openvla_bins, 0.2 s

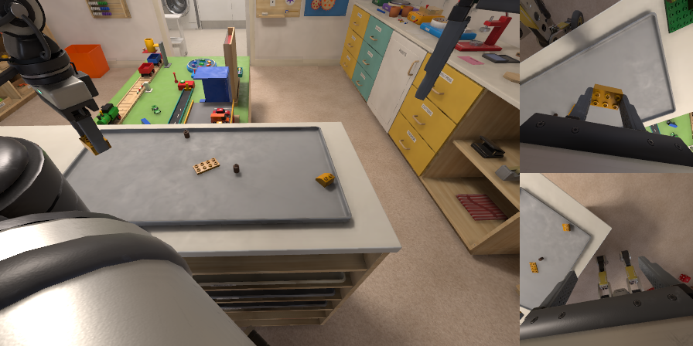R 228 -67 222, 0 70 72, 76 46 -45, 110. L -318 -63 435, 1 70 72, -79 -44 43, 46. Base. Head 40 46. Camera 429, 0 -70 -72

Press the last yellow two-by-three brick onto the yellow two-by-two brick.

128 128 128 128 128 128 255 93 128 113 128 112 111 84 128 128 128 128 128
